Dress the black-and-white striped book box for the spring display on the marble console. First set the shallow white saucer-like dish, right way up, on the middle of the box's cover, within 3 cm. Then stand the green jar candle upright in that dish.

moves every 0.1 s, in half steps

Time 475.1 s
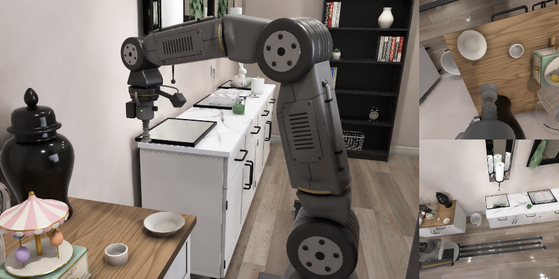C517 R464563454500600500474500404040e534507402

hold
R506508510
R517520529
R524542541
R527568545
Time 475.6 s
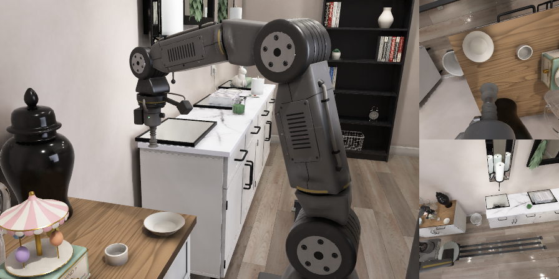C517 R467570461500600500474500404040e533507404

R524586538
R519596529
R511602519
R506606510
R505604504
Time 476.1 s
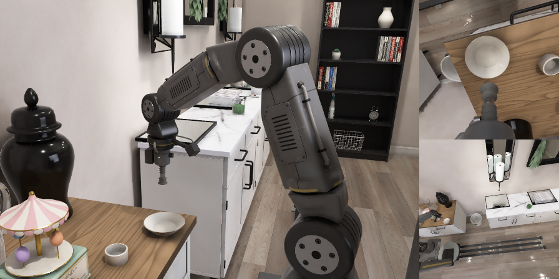C517 R471598467500600500474500404040e526510409

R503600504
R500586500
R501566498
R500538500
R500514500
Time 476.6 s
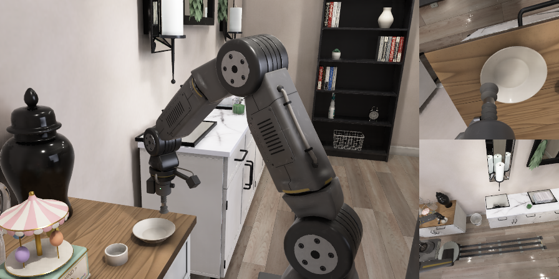C517 R471616467500600500474500404040e518515414

hold
hold
R498500499
R490502488
R482506473
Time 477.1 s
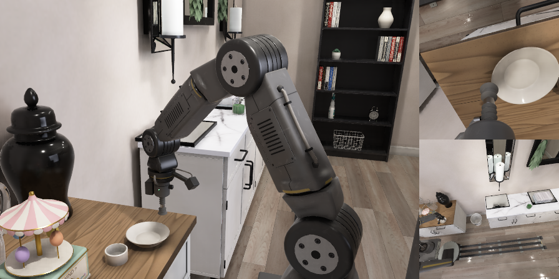C517 R470617465500600500474500404040e518515414

R473508460
R468508455
R473506460
R479506470
R488504483
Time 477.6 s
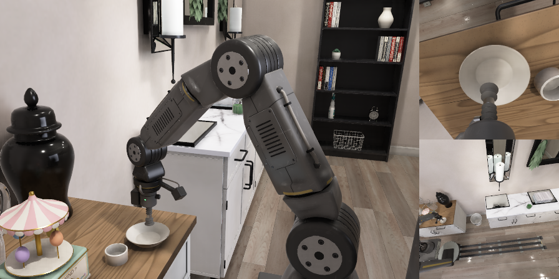C517 R463618455500600500474500404040e516515411

hold
hold
hold
R497516496500500500460
R495532491
R496536494
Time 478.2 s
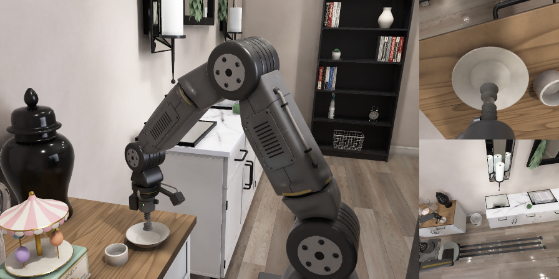C517 R462622454500600500474500404040e514516411

R499534497
R500528500
R500522500
R500512500
hold
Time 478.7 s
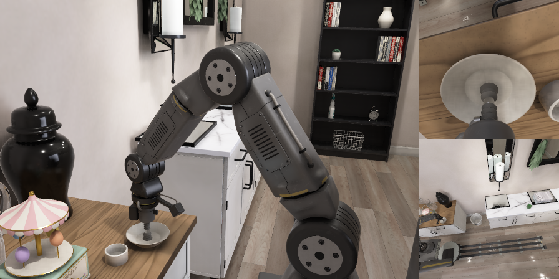C517 R462628454500600500474500404000e511518413

hold
R501496498
R501482498
R500460500
R500444500
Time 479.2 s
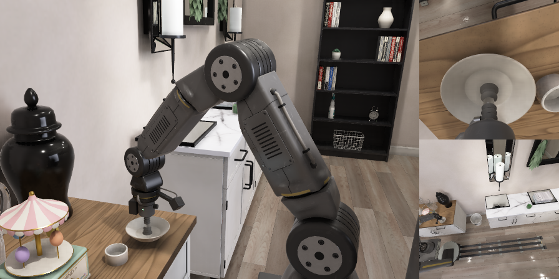C517 R462622453500600500474500404000e513517411

R499426502
R499412502
R502406501
R500406500
R500408500
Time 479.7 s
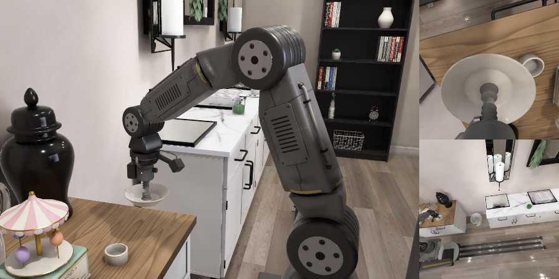C517 R462597454500600500474500404000e524510406

R500416500
R498434499
R498454499
R500476500
hold
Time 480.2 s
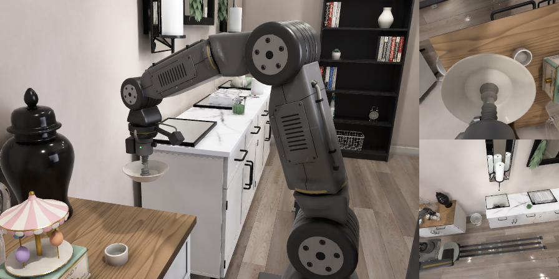C517 R462584453500600500474500404000e529508404

hold
R500500500
hold
B500497500
B500493500
B500487500
B500482500
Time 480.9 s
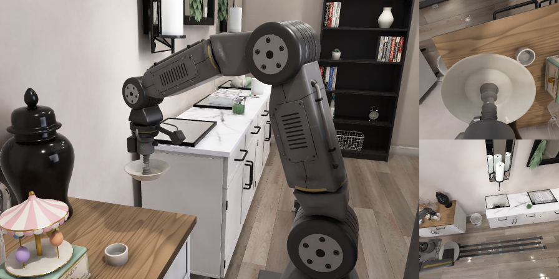C517 R463584456500600500474500404000e530508407

B500477500
B500472500
B500467500
B500462500
B500458500
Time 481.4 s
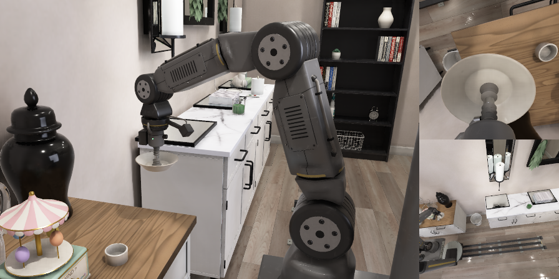C517 R468584472500600500474500404000e534508423

B500454500
B500451500
B500447501
B500443501
B500440500
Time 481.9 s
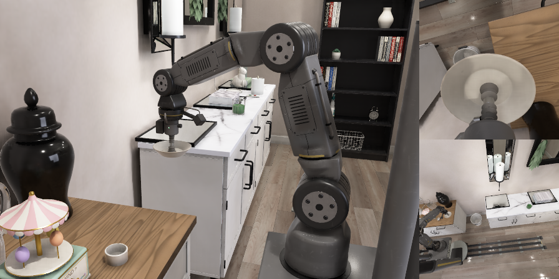C517 R475584500500600500474500403000e542508450

B500437500
B500434500
B500432500
B500431500
B500429500
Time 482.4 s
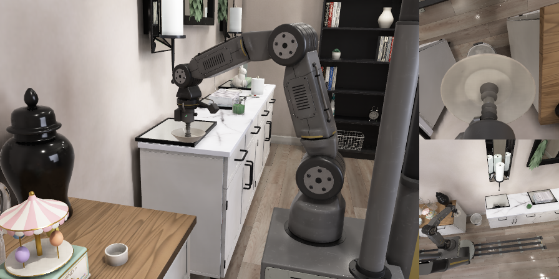C517 R485584535500600500474500403000e551508486

B500428501
B500428501
B500428500
B500427500
B500427500
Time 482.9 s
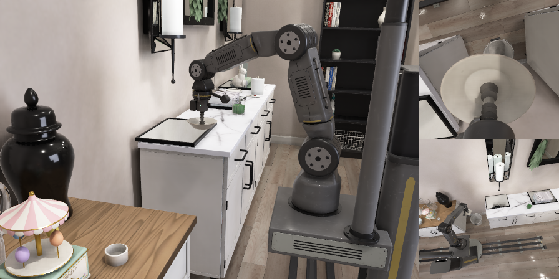C517 R495584574500600500474500403000e562508525

B500429500
B500430500
B500432500
B500433501
B500436501
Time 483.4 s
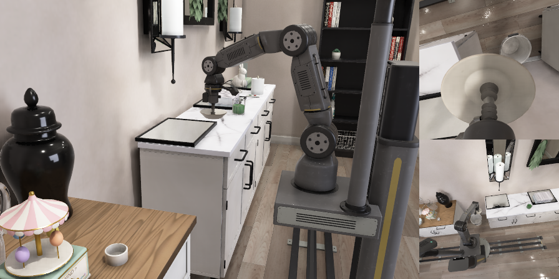C517 R505584612500600500474500403000e572508562

B500438500
B499441500
B499445500
B500448500
B500452500
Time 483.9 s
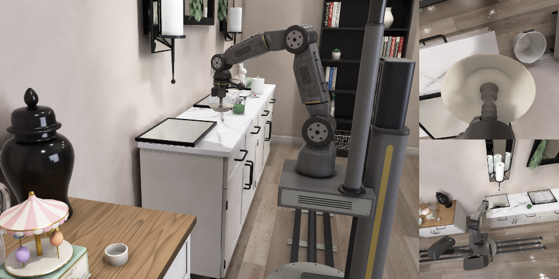C517 R513584643500600500474500403000e581508593

B500456500
B500460500
B500465500
B500470500
B500474500
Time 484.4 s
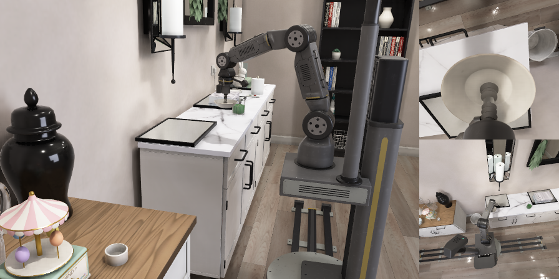C517 R519584663500600500474500403000e586508614

B500479501
B500485500
B500490500
B500495500
B500497500
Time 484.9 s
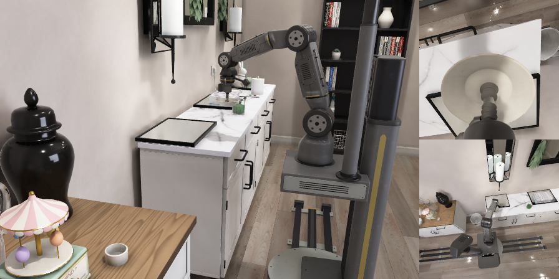C517 R521584671500600500474500403000e588508621

B500495500
B500489500
B500483500
B500478501
B500473501
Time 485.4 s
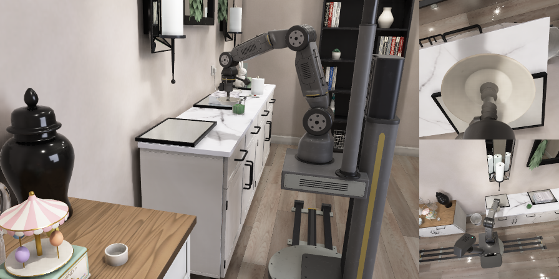C517 R523584677500600500474500403000e590508628

B500468501
B499464500
B499460500
B500455501
R499500502 B500450501
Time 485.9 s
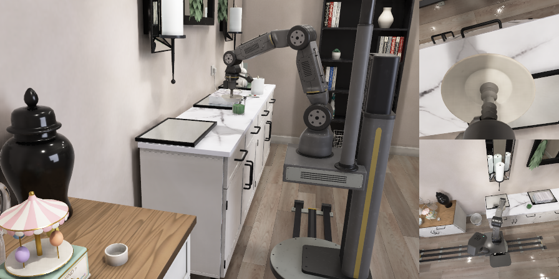C517 R528584697500600500475500403000e595508648

B500447501
B500444501
B499441501
B499437501
B500434501
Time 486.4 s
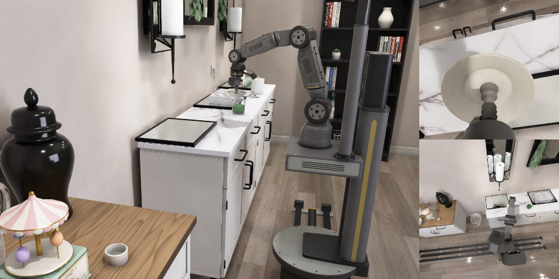C517 R536584728500600500475500403000e604508679

B499433501
B499431502
B499429502
B499428501
B499428501
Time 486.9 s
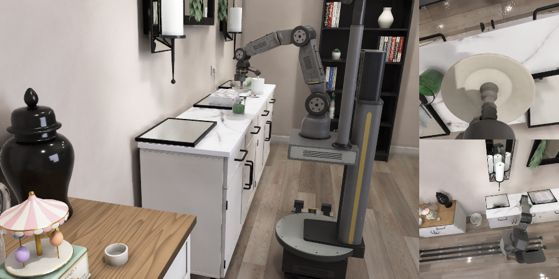C517 R546584765500600500475500403000e614508716

B498427501
B499428501
B499428502
B498429502
B499430501
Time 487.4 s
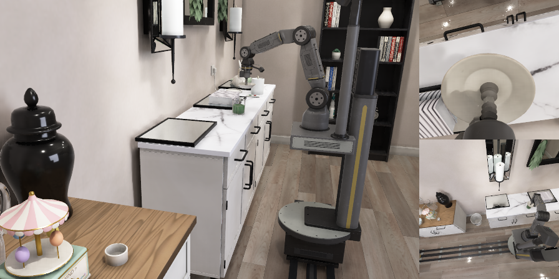C517 R556584803500600500476500403000e624508755

B499432501
B498434501
B498437501
B499440501
B499443501
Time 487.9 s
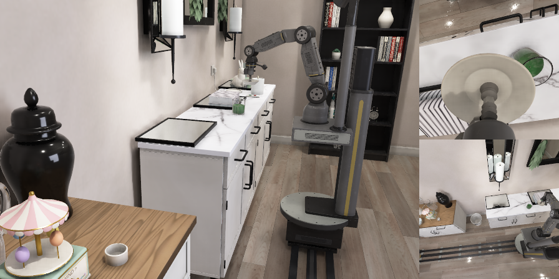C517 R565584838500600500476500403000e633508790

B498446501
B498449501
B499453501
B499458501
B499463501
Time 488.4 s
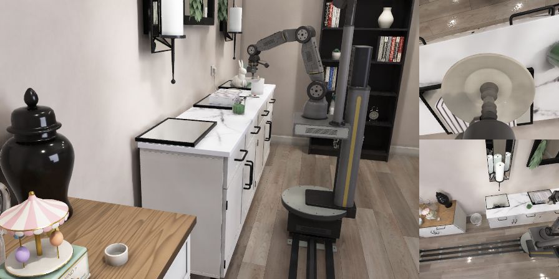C517 R572584864500600500477500403000e641508816

B499467501
B499472500
B500477500
B499482500
B499487500
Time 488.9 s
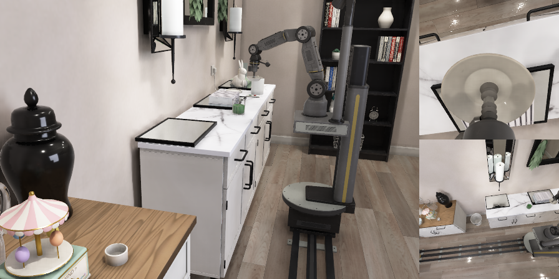C517 R576584878500600500477500403000e644508831

B500492500
hold
hold
hold
hold
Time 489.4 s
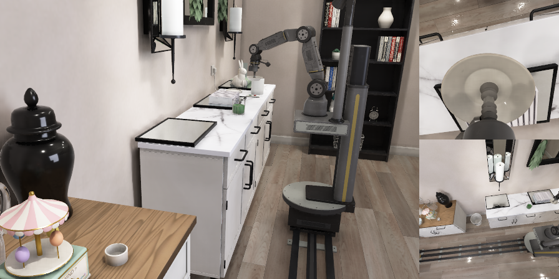C517 R576584880500600500477500403000e645508832

R479504507
R453510515
R429516521
R414516525
R405522529
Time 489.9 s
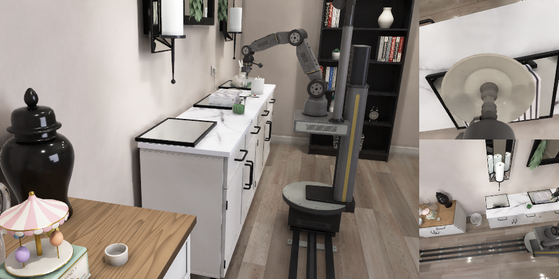C517 R562587884501600500477500403000e632514837

R403526530
R404530528
R406538527
R413548526
R423552525
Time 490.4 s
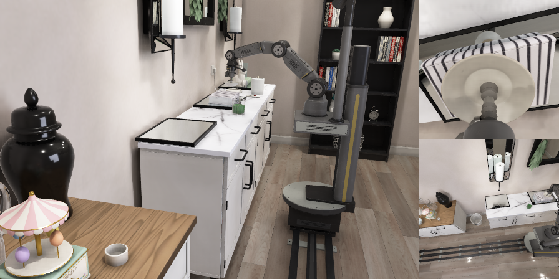C517 R536597892501600500477500403000e610534847

R442546518
R461538512
R481520506
hold
hold
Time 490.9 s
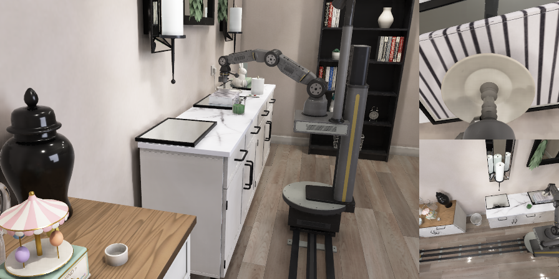C517 R527605895500600500477500403000e602546851

hold
hold
R497514501500504500500
R497528501500506500500
R497530501500504500500
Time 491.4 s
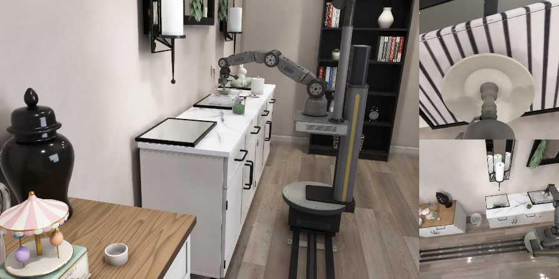C517 R526609895500600500474500403000e601547851

R500522500
R500514500
hold
hold
R500508500500500500530
hold
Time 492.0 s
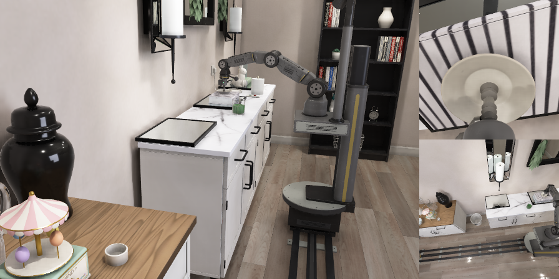C517 R526611895500600500474500403000e601548852

hold
hold
hold
R500500500
hold
hold
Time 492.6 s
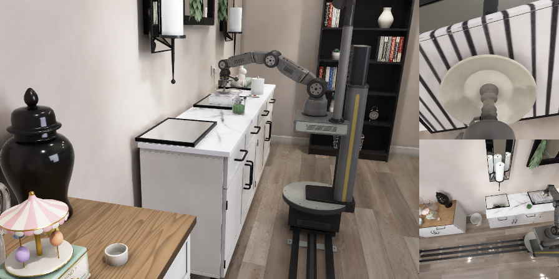C517 R526612895500600500474500403040e601548852

R500494500
R500480500
R502458496
R503436490
R506432470
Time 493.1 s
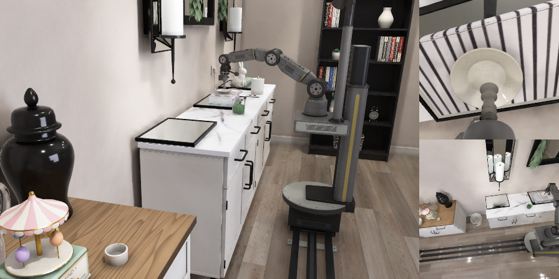C517 R527601893500600500474500403040e602545851

R515446438
R523468413
R525488403
R526500401
R527504400
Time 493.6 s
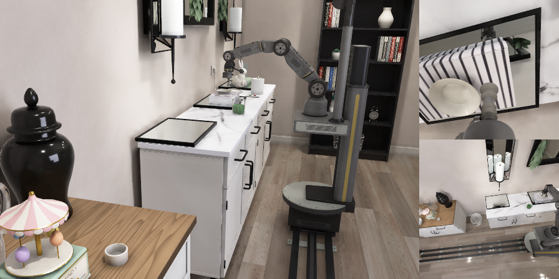C517 R533595868499600500474500403040e612528837

R525504399
R525504399
R527504400
R527504400
R524506401
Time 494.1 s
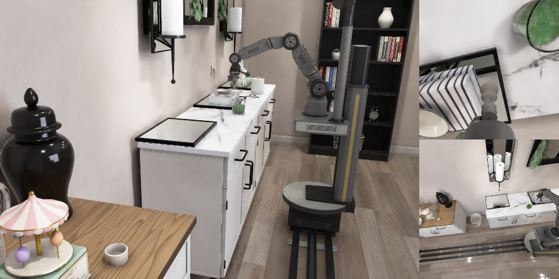C517 R541597840499600500474500403040e621519825

R524508401
R526510401
R525514403
R521516417
R516514436
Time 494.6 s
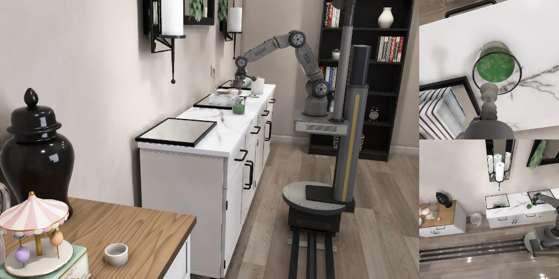C517 R548600815500600500474500403040e627515817

R510510462
R505506485
hold
hold
hold
R505514503500500500460
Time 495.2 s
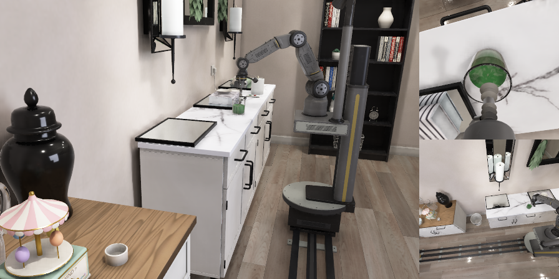C517 R549601812500600500474500403040e628515816

R509532504
R507546504
R504552502
R502546501
R500534500
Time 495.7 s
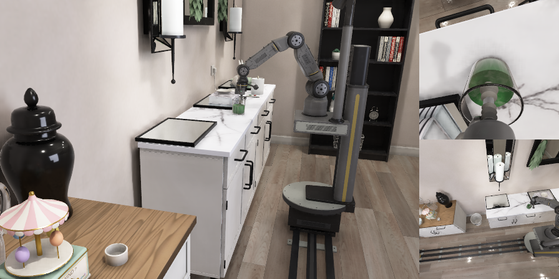C517 R550613812500600500474500403000e624517816

R500526500
R500522500
hold
R500508500
hold
hold
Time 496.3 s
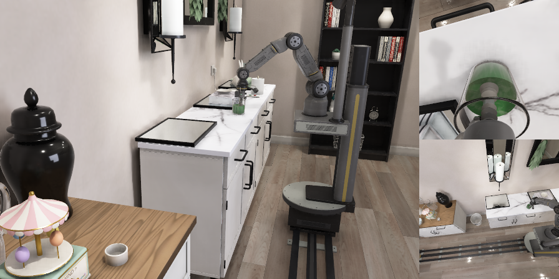C517 R550616812500600500474500403000e622518816

R500496500
R500484500
R500464500
R500446500
R499424502
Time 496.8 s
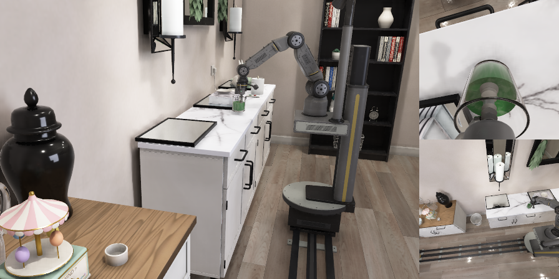C517 R550610812500600500474500403000e625516816

R498410508
R496410522
R491422536
R489446541
R490466538
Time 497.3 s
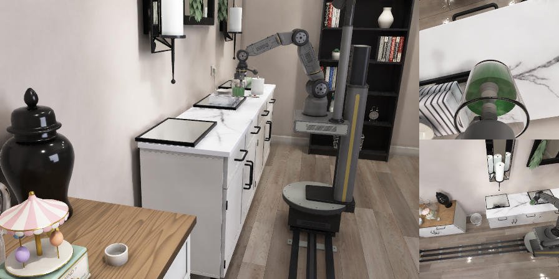C517 R548589819500600500474500403000e632513819

R494484522500500500500
hold
hold
hold
R497498521
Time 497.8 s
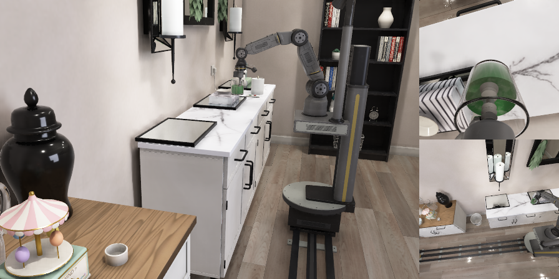C517 R548587822500600500474500403000e631513819

R490500544
R485500566
R482500582
R479498592
R478500594
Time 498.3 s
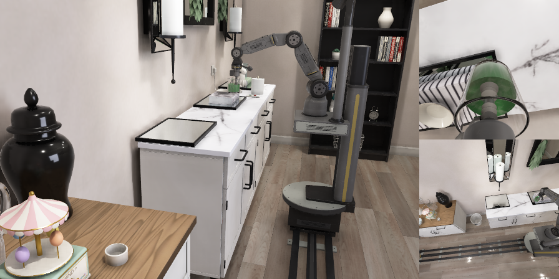C517 R543588844500600500474500403000e626516825

R478500594e466522523
R478500594
R476500593
R478500594
R478500594
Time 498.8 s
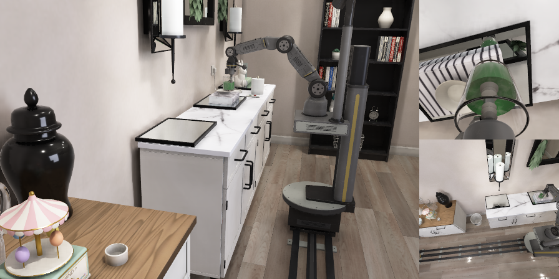C517 R536588870500600500474500403000e616524834

R478500594
R480500590
R481498584
R485498566
R490500547
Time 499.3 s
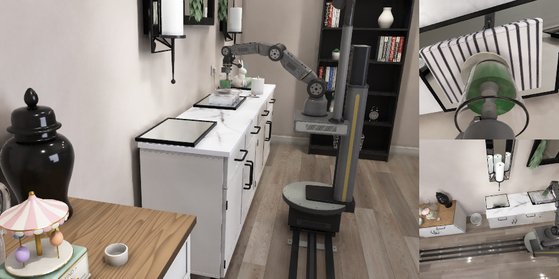C517 R531589892500600500474500403000e607537847

R495498524
R498498508
hold
hold
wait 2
R500512500
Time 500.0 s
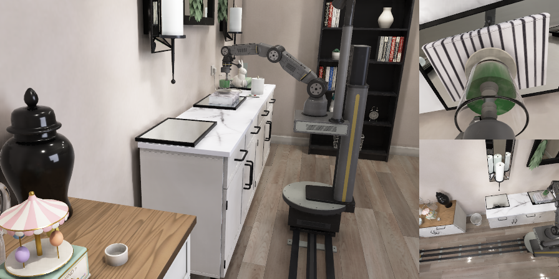C517 R530589894500600500474500403000e606540849

R500528500
R498530499
R499520497
R501516498
R500514500
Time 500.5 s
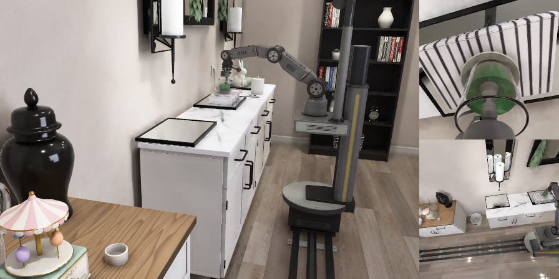C517 R530596894500600500474500403000e605540849

R500508500
hold
hold
R500506500500500500530
hold
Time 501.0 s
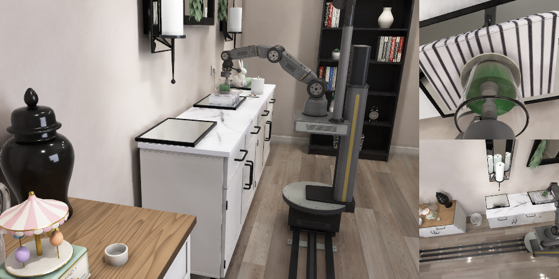C517 R530597894499600500474500403000e605540849

hold
hold
hold
hold
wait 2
R500496500
